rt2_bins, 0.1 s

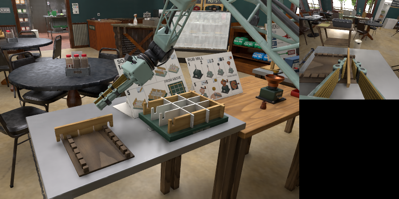R 957 27 135, 7 81 -58, 100 -9 -1, 22. Base. Camera 117 307 510, 79 -48 -38, -52 -85 1

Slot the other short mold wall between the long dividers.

0 129 140 123 128 127 134 223 128 128 128
